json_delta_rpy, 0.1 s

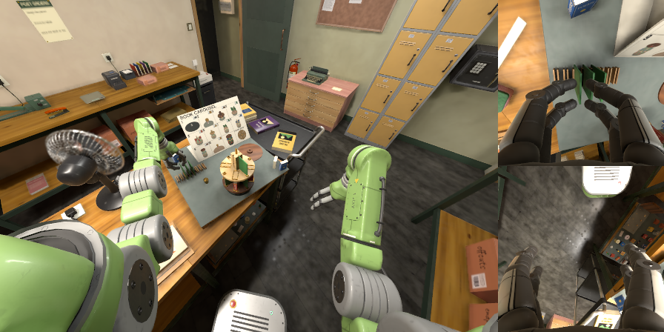R 469 -247 215, 0 0 -100, 0 100 0, 126, tips 18 -74 147, 18 74 147, -18 74 147, -18 -74 147. L 627 477 149, 15 -15 -98, 72 -66 21, 12, tips 19 14 146, 18 -14 146, -18 -14 146, -18 14 146. Base. Head 10 48. Camera 112 15 790, 66 12 -75, 17 -98 0

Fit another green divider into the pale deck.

{}
